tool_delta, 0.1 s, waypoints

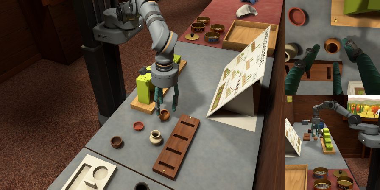R 51 615 636, 0 100 0, -28 0 96, 64. Base. Camera 684, -4 65 76, 100 7 0

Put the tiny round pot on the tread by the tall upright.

R500500520500500500500 B500500500
